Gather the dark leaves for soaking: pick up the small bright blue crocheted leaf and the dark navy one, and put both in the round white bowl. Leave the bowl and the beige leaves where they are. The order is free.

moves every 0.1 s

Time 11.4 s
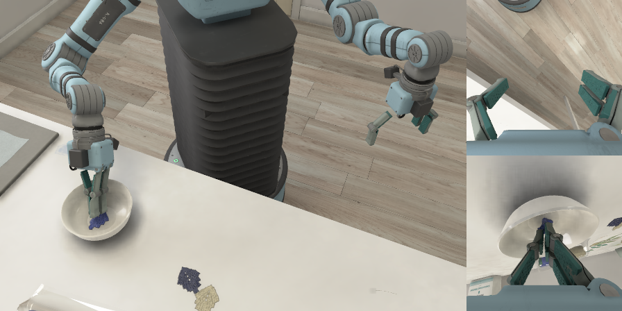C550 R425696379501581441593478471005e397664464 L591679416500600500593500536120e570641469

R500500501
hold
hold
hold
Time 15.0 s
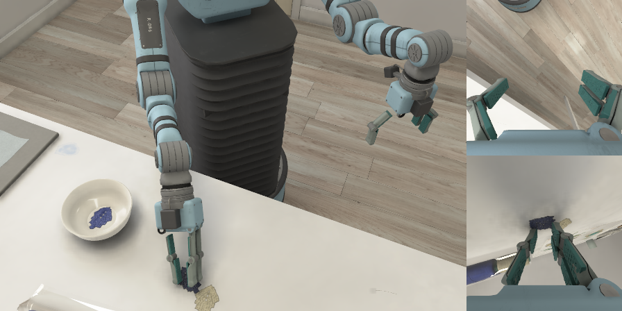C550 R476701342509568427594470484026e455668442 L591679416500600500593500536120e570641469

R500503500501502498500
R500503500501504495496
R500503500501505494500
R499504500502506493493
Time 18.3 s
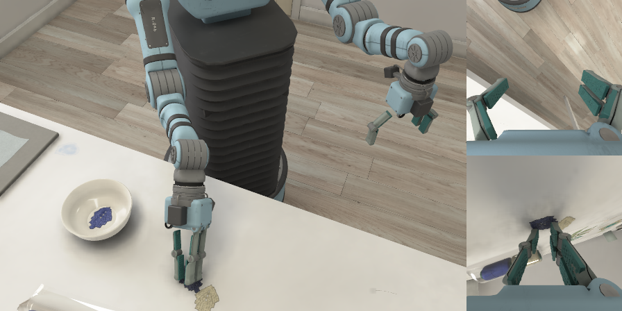C550 R476701344496568427587467465022e460668443 L591679416500600500593500536120e570641469

R499504500500505494494
R499505500501506492500
R499504499501507491491
R499504500500506493492
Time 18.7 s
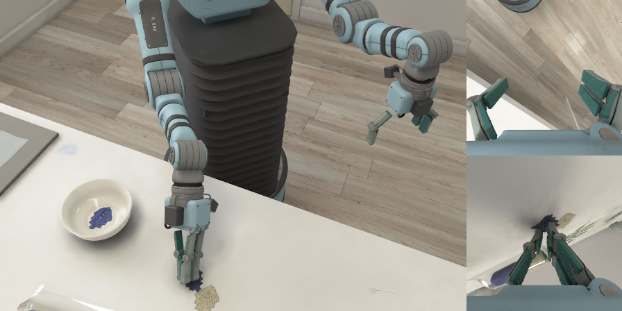C550 R476701344497568427579457457007e460668443 L591679416500600500593500536120e570641469

R499503500500505496495
R498503500501504497500
R498503500501502497500
R499498500
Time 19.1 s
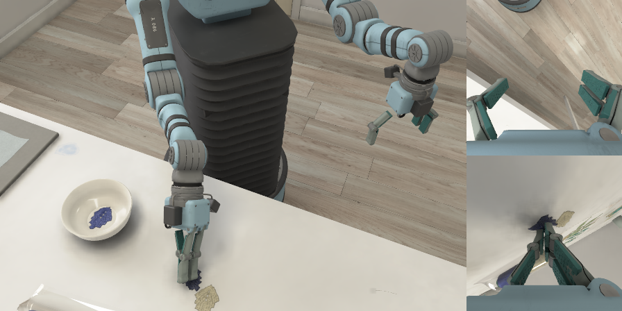C550 R476701344497568427575453454001e459669443 L591679416500600500593500536120e570641469

R499491500
R499481500
R500474500
R500474500500501500500
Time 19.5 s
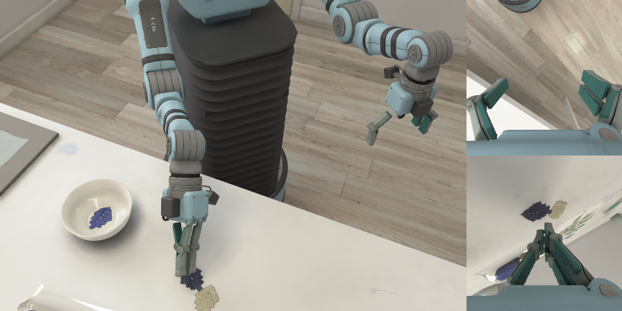C550 R475693344497568427575453453000e459668442 L591679416500600500593500536120e570641469

R500478500
R500487500
hold
hold
hold
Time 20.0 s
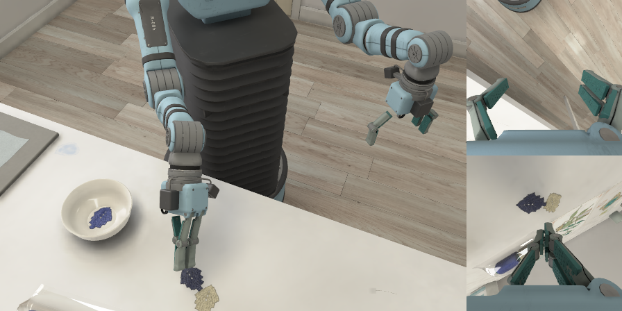C550 R475688344496568427575453453000e460666441 L591679416500600500593500536120e570641469

R502508497505498504525
R504516494511496508500
R504519494513495509500
R504518496512495508500
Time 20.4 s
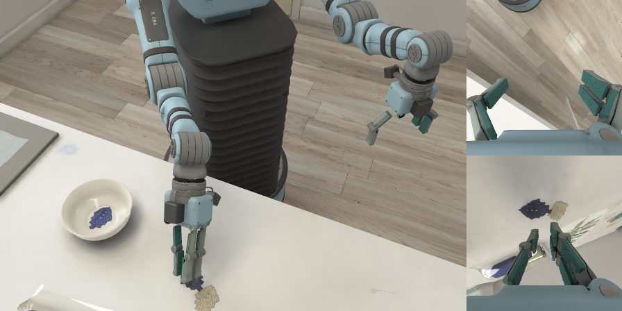C550 R476693342494575434580464451021e463657435 L591679416500600500593500536120e570641469

R503514498508496505500
R502511500504498502500
R501510500501499501500
R500510500
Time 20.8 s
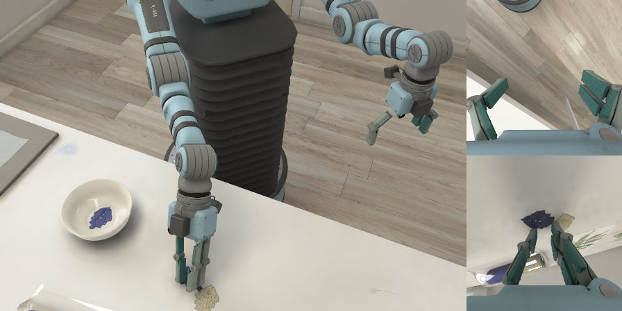C550 R477700341491581442584475452025e465648432 L591679416500600500593500536120e570641469

hold
R500503501
hold
hold
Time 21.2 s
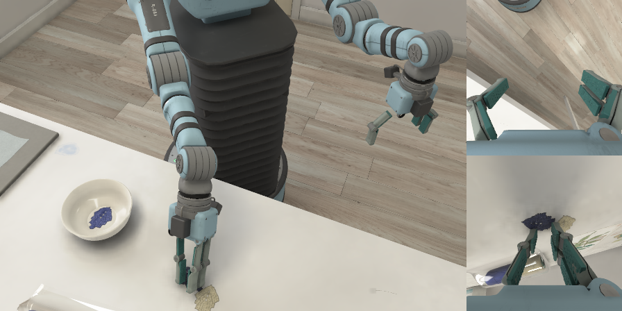C550 R477701341491580441584475452025e465648432 L591679416500600500593500536120e570641469

R499503500501502498500
R499503500500505496494
R499504500500507495500
R499504501500507494490
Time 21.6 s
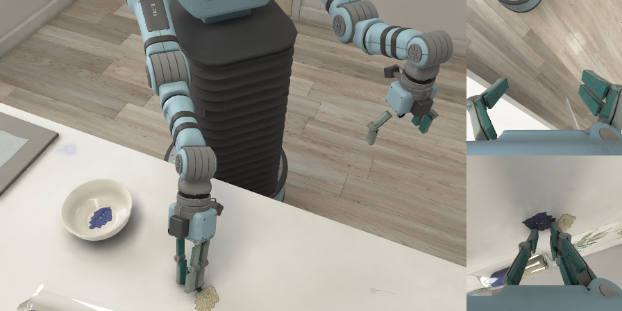C550 R477701341491581442580471447019e465647431 L591679416500600500593500536120e570641469

R499503501499508494500
R498503500499508494493
R499503501500507495493
R499502500500505496500
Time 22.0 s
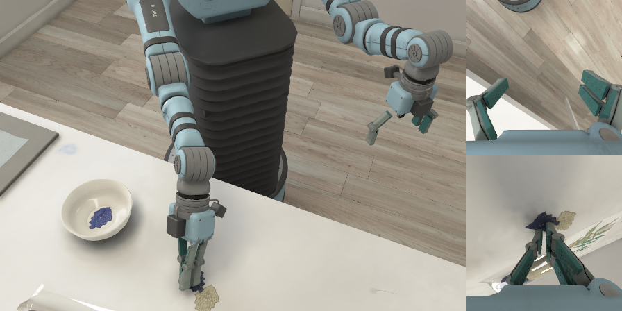C550 R477701341491581442571464439006e465649432 L591679416500600500593500536120e570641469

R499502500500504497495
R499501501500503498500
R499496501500502499500
R499490500
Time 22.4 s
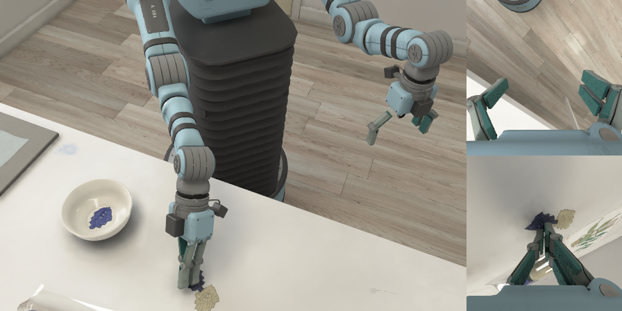C550 R477701341491581442567462436000e465650432 L591679416500600500593500536120e570641469

R500481500
R500474501
R500475501
R500479500
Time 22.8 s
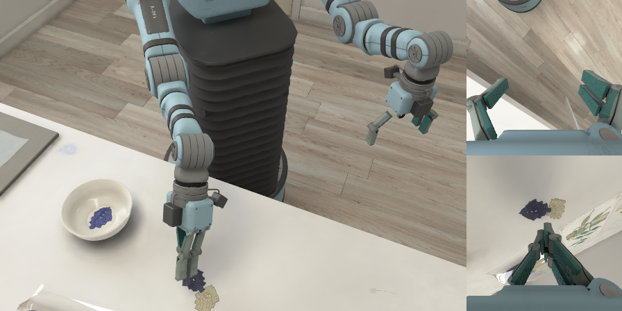C550 R476691341491581442567462436000e464650432 L591679416500600500593500536120e570641469

R500487499
hold
hold
hold
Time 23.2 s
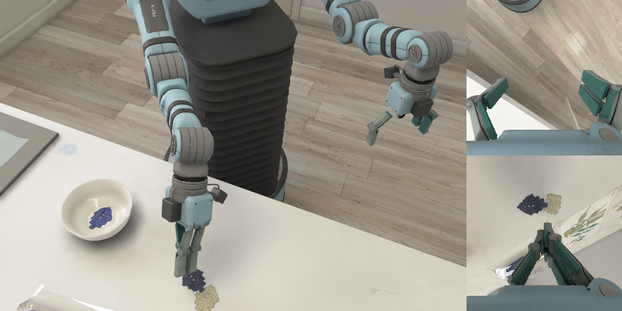C550 R476688341491581442567462436000e464648431 L591679416500600500593500536120e570641469

R501506500500495504526
R503512500500489508500
R504513499500487510500
R503513499500487510500
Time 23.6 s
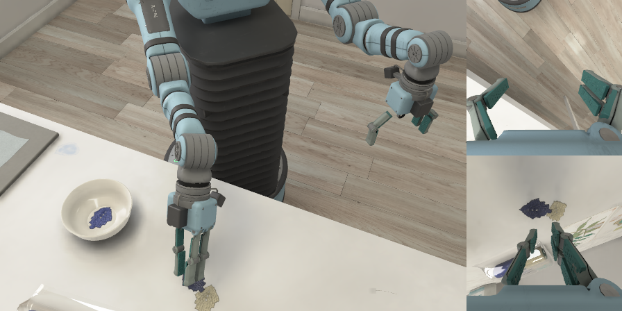C550 R478693341490580441580471448026e465649432 L591679416500600500593500536120e570641469

R503514500500487510500
R502513500500488509500
R502512500500492505500
R501510500
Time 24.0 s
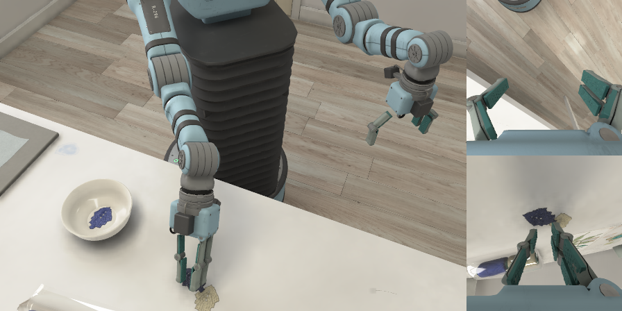C550 R479699340491579440589480460026e466650433 L591679416500600500593500536120e570641469

R501510500500499500500
R500508500
R500504500
hold
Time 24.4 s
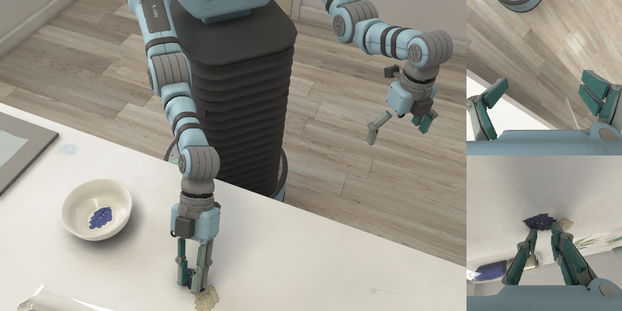C550 R479701340491579439590480461026e466649432 L591679416500600500593500536120e570641469

hold
R499503500500503498500
R499503500500505496493
R499504501500506496500
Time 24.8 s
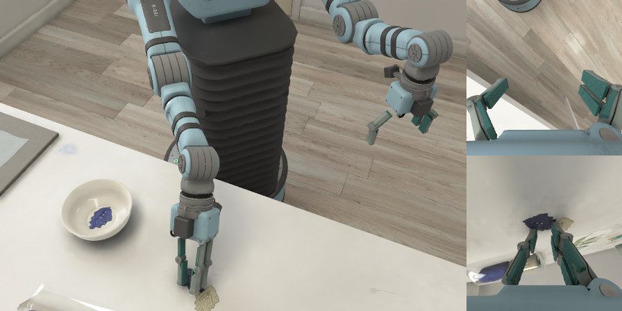C550 R478701340491579439587476457026e466649432 L591679416500600500593500536120e570641469

R499504501500506496500
R499504501500505496490
R499504500500505495500
R499503500500505496494
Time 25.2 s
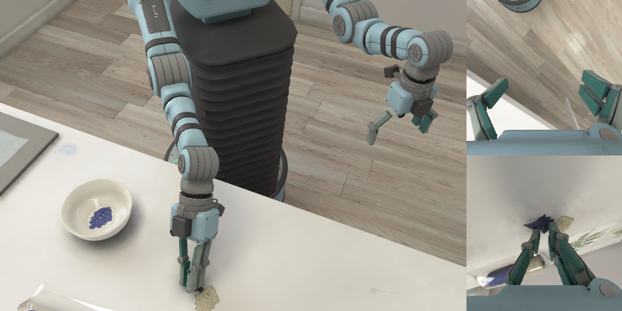C550 R478701340491579439582471450013e466650432 L591679416500600500593500536120e570641469

R499503500500505497500
hold
R499503501
hold
